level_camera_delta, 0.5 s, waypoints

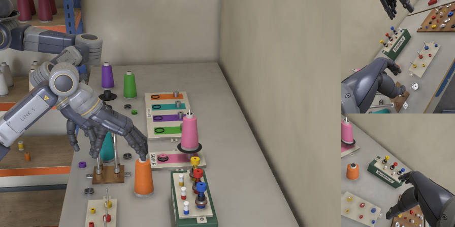R -136 607 1101, 0 100 0, 100 0 7, 96, tips 15 -12 123, 21 106 124, 4 106 125, -13 107 122, -28 104 102. L -259 697 1294, 3 100 -1, -93 3 37, 39, tips 15 -20 124, 23 -74 126, 6 -74 125, -10 -40 66, -21 -39 60. Base. Camera 1693, -1 41 91, 100 1 0

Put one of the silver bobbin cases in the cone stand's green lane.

R499500501t500500500 L500635502500509498499t500500500i499500500m500500500r500500500l501500500 B500500500
